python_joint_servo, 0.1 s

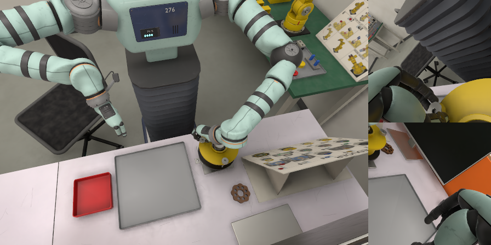R joints 76 86 -80 144 66 -67 89, 379 -198 246, 0 0 -100, 94 35 0, 20, tips 13 17 104, 13 62 106, 6 37 62. L joints 76 41 -83 82 146 -83 -70, 426 80 137, 0 -1 -100, 74 67 0, 16, tips 17 -24 104, 17 -53 105, 3 -52 105. Torso joints 283. Base. Camera 732 -68 832, -49 12 -86, 23 97 1
right.servo_j([1.321, 1.499, -1.398, 2.515, 1.143, -1.167, 1.556])
right.gripper.move(0.020)
right.move_thumb(0.013, 0.017, 0.104)
right.move_index(0.013, 0.062, 0.106)
right.move_middle(0.006, 0.037, 0.062)
left.servo_j([1.324, 0.720, -1.443, 1.428, 2.541, -1.455, -1.217])
left.gripper.move(0.016)
left.move_thumb(0.017, -0.024, 0.104)
left.move_index(0.017, -0.053, 0.105)
left.move_middle(0.003, -0.052, 0.105)
torso.move(0.283)
base.move(0.000, 0.000, 0.000)

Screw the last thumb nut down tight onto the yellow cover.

right.servo_j([1.320, 1.499, -1.399, 2.516, 1.140, -1.167, 1.558])
left.servo_j([1.355, 0.635, -1.454, 1.328, 2.622, -1.675, -1.348])
left.gripper.move(0.001)
left.move_thumb(0.008, -0.047, 0.094)
left.move_index(0.017, -0.040, 0.100)
left.move_middle(0.004, -0.046, 0.102)
base.move(0.000, 0.000, 0.001)
